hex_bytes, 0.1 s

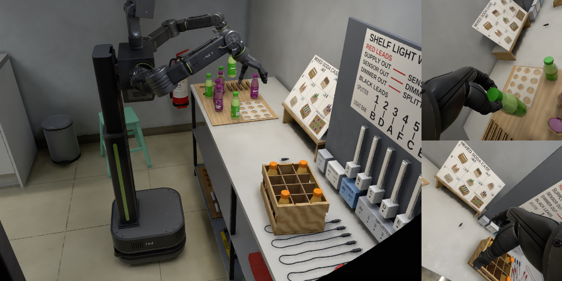R 159 552 1353, 0 100 0, 98 0 18, 81, tips 13 -10 103, 18 89 104, 3 90 105, -11 90 102, -24 88 86. L 122 665 2083, 0 100 0, -94 0 33, 23, tips 13 -20 105, 20 -56 106, 5 -55 106, -8 -36 47, -18 -35 43. Base. Camera 1806, 0 52 85, 100 1 0

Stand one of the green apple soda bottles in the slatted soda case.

7FB8048038008008000008008008008008008008008008008008008008008008008027FB801800800800E4180080080080080080080080080080080080080080080084C77E79A
